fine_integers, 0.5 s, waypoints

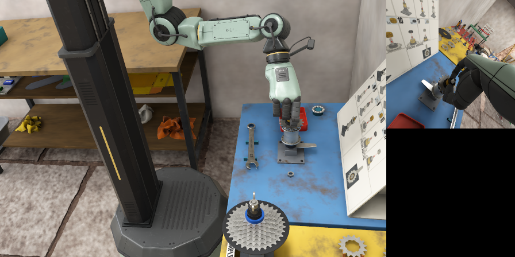R 538 -256 949, 1 -4 -100, 11 -99 4, 8, tips 25 40 128, 25 79 132, 8 53 77, -13 51 67. Base. Camera 491 -1178 1679, -20 76 -62, 98 14 -14
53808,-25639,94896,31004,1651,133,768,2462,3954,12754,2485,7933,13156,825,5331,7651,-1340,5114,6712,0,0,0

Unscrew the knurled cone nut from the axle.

53869,-25269,94781,30553,5352,171,58,2396,5731,11745,2811,5368,11754,819,5283,7678,-1338,5118,6703,-19,0,-6
